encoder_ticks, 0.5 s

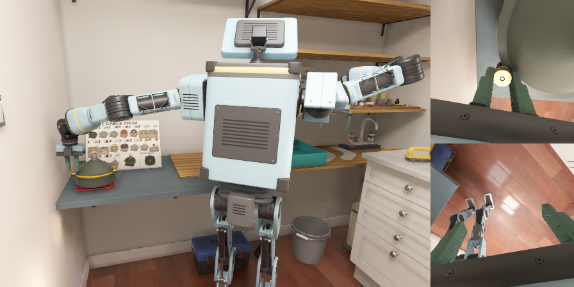R joints -20 116 29 126 108 -76 46, 326 -349 1117, 0 0 -100, 0 -100 0, 110. L joints 106 134 -116 53 95 -71 -53, -189 800 907, -1 0 -100, 46 -89 0, 23. Torso joints 519. Base. Camera -1109 -191 1359, 92 30 -25, 31 -95 3
1820,3366,2374,3483,3282,1181,2573,110,3259,3577,734,2656,3130,1236,1450,23,519,0,0,2048

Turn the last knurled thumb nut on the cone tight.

1820,3366,2374,3483,3282,1181,2573,110,3255,3574,730,2653,3140,1238,1770,33,519,0,0,2048
